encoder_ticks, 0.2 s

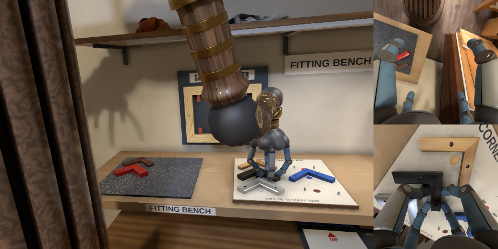R joints 57 13 -48 83 10 -92 74, 587 -405 34, 0 0 -100, 12 -99 0, 39, tips 0 -29 178, 30 1 178, 1 30 178, -29 -1 178. L joints 99 61 -104 142 61 -105 23, 384 386 343, 0 0 -100, -95 32 0, 195, tips 0 110 179, 110 0 179, 0 -110 179, -110 0 179. Torso joints 672. Base. Camera -313 -398 465, 92 31 -25, 31 -95 -7
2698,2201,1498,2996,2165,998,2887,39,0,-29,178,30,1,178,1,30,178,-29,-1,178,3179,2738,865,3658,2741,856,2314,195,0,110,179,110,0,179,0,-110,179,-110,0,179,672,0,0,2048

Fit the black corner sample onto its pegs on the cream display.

2697,2201,1498,2997,2163,996,2888,43,0,-31,178,33,1,178,1,32,178,-32,-2,178,3179,2738,865,3658,2741,856,2314,195,0,110,179,110,0,179,0,-110,179,-110,0,179,672,0,0,2048
